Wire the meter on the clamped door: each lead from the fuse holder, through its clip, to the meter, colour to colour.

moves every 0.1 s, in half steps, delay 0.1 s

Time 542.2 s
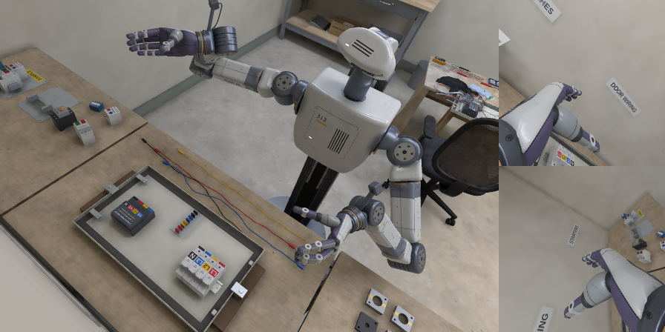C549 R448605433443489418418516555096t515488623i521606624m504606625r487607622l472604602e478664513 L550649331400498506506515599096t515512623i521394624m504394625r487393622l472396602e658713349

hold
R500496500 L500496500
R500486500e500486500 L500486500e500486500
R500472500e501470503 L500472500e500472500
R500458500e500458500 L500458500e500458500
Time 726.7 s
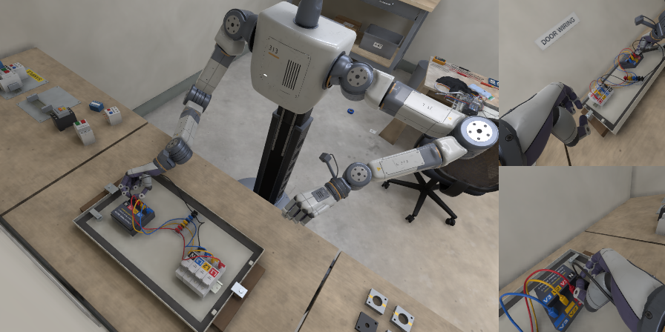C549 R432718386482563424402494518000t520536607i519555609m507545563r490543556l478541551e472698500 L555684359461590479580544542006t518468606i518438608m507456574r490460566l479460559e668621394

hold
hold
hold
hold
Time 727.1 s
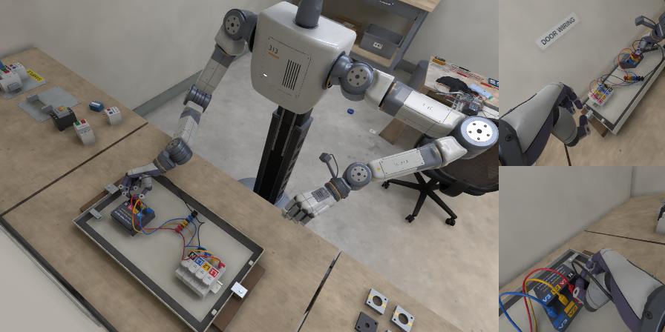C549 R432718386482563424402494518000t520536607i519555609m507545563r490543556l478541551e473698500 L555684359461590480580544542006t518468606i518438608m507456574r490460566l479460559e668621394

R500508500t501523484i506478483m500500501r500500501
R500504500t499514492i503488491m500499505r500499504l500500503
R500500500t497502498i500501497m500498508r500498508l501498507
R499498498t497497500i499506499m500499510r500499505l500499505
R498486497t497497500i499506499
R497476492t499501500i500499500r500499504l500499503
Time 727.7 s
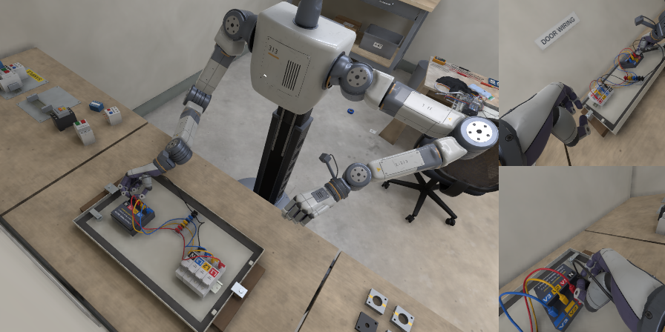C549 R432718386482563425402495518002t517534606i518560608m507543573r490541562l478540557e472698500 L555684359461590480580544542006t518468606i518438608m507456574r490460566l479460559e668621394

R497474492t500507498i501493498m500501499r500499502l501499501
R498480494t501510496i502489496m500500497r500500498l501500498
Rt502510495i502491496m500500497r500500497
R500498497t501503498i501497498m500500497r500500497
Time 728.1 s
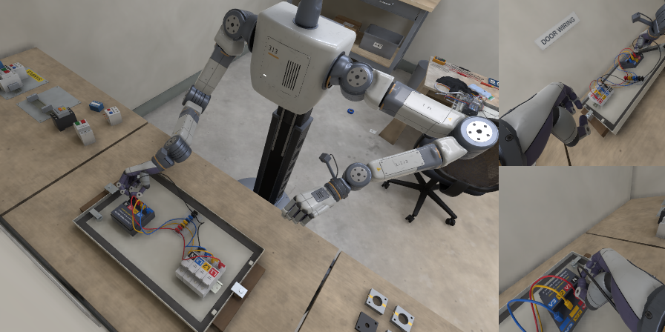C549 R431714385482563425402495519000t518540605i520553606m507543571r490540562l479540556e472697498 L554684359461590480580544542006t518468606i518438608m507456574r490460566l479460559e668621394

R500508500t501504498i500496498m500500497r500500497l500501498
R500516500t501506497i501495497m500500497l500501498
R501522502t501507497i501494497m500500497r500500497l500501498
R501528502t501507497m500500497r500501497l500501498e500500503
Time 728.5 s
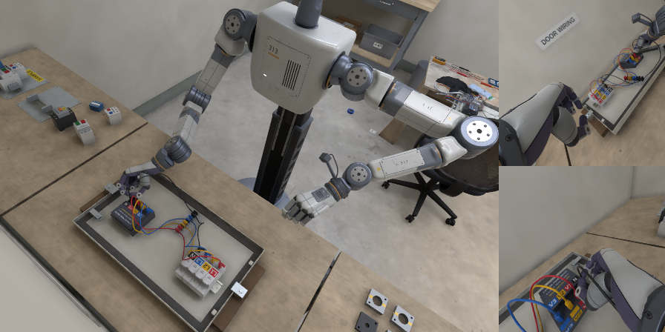C549 R431715385482562424402494518000t518540604i520553606m507543567r490540559l479541554e472697498 L555684359461590479580544542006t518468606i518438608m507456574r490460566l479460559e668621394

R500534500m500500497l500501498
R497536500m500500497l500501498
R497536502m500501498r499501499
hold
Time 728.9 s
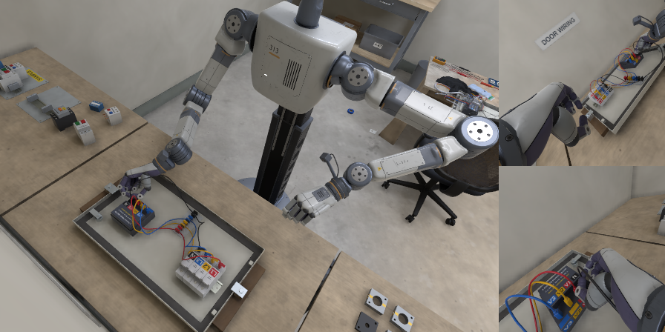C549 R432717384482562424402494518000t518540604i519553605m507544564r490542557l478542551e472697498 L555684359461590479579544542006t518468606i518438608m507456574r490460566l479460559e668621394

Rm500501499r500501499
Rr500501499
hold
R497520500
R498506501
R500498500t500506498i500495498m500500501r500500501
Rt500501500i500501500m500499505r500499504l501498503
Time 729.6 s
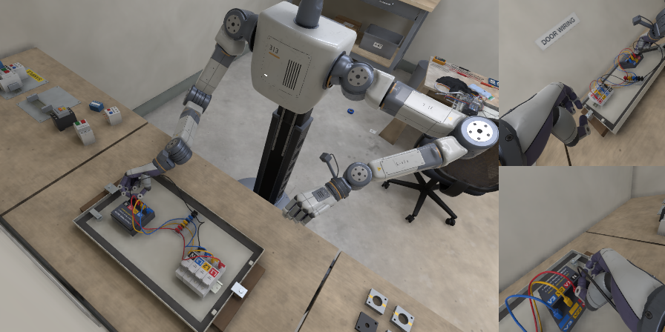C549 R432716385482563424402495518000t518540605i519553606m507545563r490543556l478542551e472697498 L555684359461590480580544542006t518468606i518438608m507456574r490460566l479460559e668621394

R499500498t500494501i499506501m500499509r500498508l501498506
Rt500492502i499508502m500499506r500499506l501498507
Rt500492502i499507502
Rm499500502r500500502l500499503
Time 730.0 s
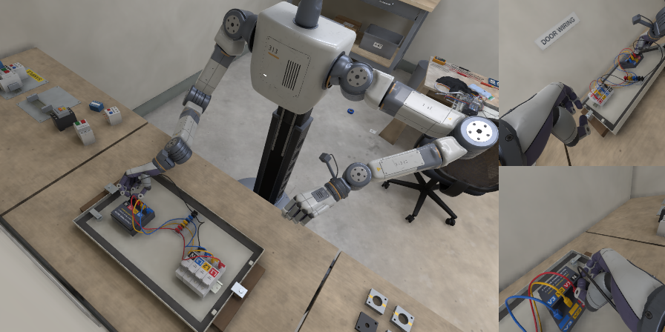C549 R432716385482563425402495519004t518533606i518561608m507543570r490541563l479540558e472697498 L555684359461590480580544542006t518468606i518438608m507456574r490460566l479460559e668621394

R501500504t500499500i500501500m499500504r500500502
R505498514m500500502
R508496531501498502500m500500502r500500501
R515490551502496503500r500499501e491502556
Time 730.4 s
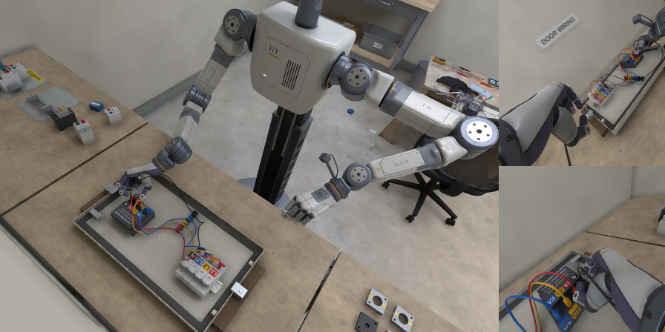C549 R433716387482563425402494518006t518532606i518562608m506543573r490541565l479539559e472698501 L555684359461590480580544542006t518468606i518438608m507456574r490460566l479460559e668621394

R522482575505486511500e479496587
R533472594511472519500e464482617
R541462608517460527500e449462638
R549456615521452532500e437436649
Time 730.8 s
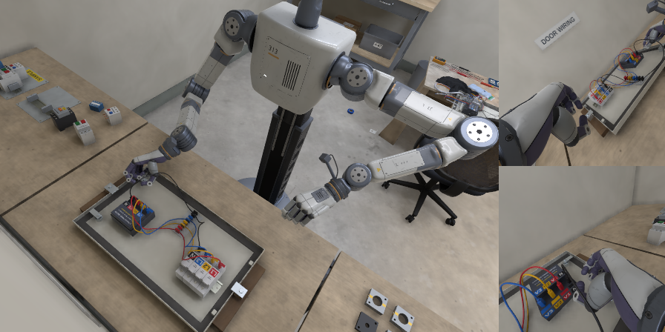C549 R437712402486566426401485505006t518532606i518562608m506543574r490540566l479539560e466694522 L554684359461590480580544542006t518468606i518438608m507456574r490460566l479460559e668621394

R542452610520448535500e427408641
R530450597522444538500e418382626
R515448578525440541500e410356602
R498450558525438541500
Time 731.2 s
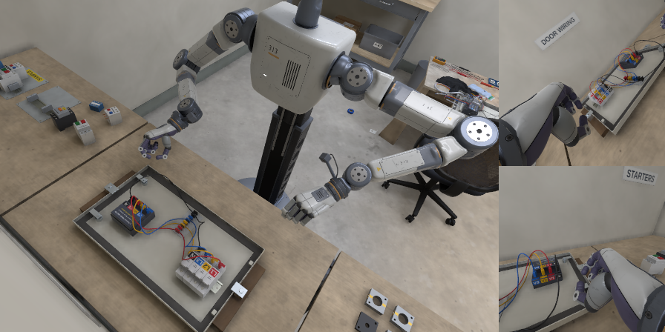C549 R445702423494574433413463468006t518532606i518562608m506543574r490540566l479539560e451673547 L555684359461590480580544542006t518468606i518438608m507456574r490460566l479460559e668621394

R485448548526436543500
R480448544527434545500
R480448541526438543500
R484450539525440538500
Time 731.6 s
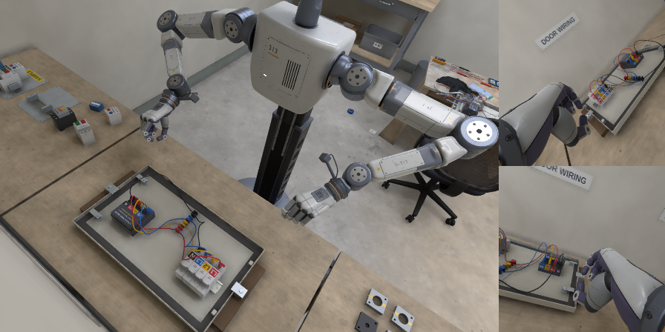C549 R443693433497584446449452429006t518532606i518562608m506543574r490540566l479539560e438639556 L554684359461590480580544542006t518468606i518438608m507456574r490460566l479460559e668621394

R486456535522450534500
R489468525516462526500
R493482515508478514500
R496492505504490505500
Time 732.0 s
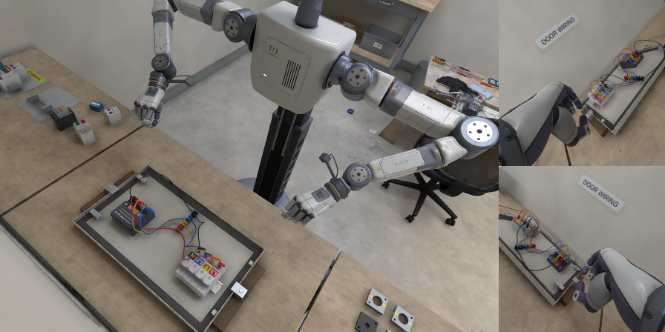C549 R440685439494590456484456412006t518532606i518562608m506543574r490540566l479539560e437621558 L555684359461590480580544542006t518468606i518438608m507456574r490460566l479460559e668621394

hold
R500502500500500500500
hold
hold
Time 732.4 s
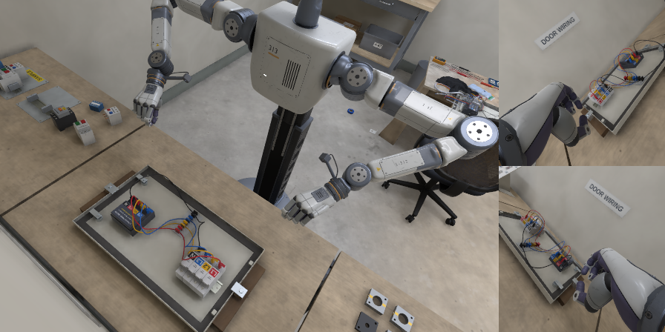C549 R440685440494590456487456411006t518532606i518562608m506543574r490540566l479539560e437620558 L554684359461590480580544542006t518468606i518438608m507456574r490460566l479460559e668621394

hold
hold
hold
hold
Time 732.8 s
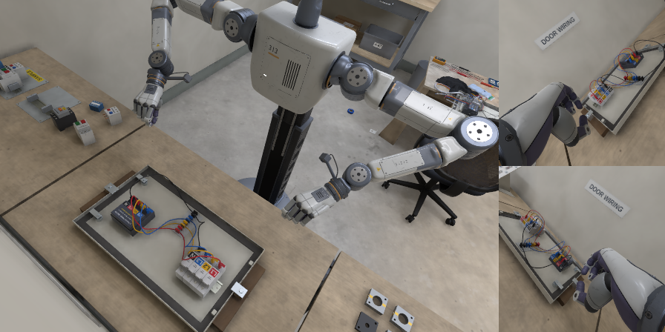C549 R440685440494590456487456411006t518532606i518562608m506543574r490540566l479539560e437620558 L554684359461590480580544542006t518468606i518438608m507456574r490460566l479460559e668621394

hold
hold
hold
hold
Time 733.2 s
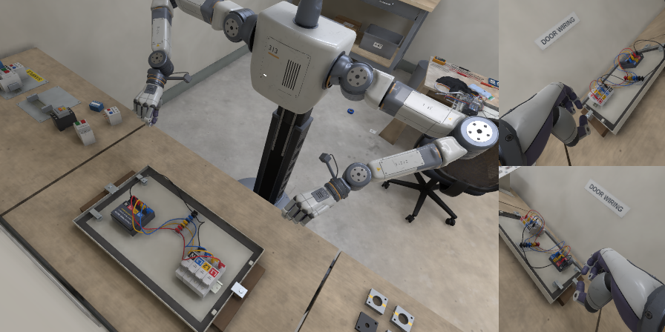C549 R440685440494590456487456411006t518532606i518562608m506543574r490540566l479539560e437620558 L554684359461590480580544542006t518468606i518438608m507456574r490460566l479460559e668621394

done
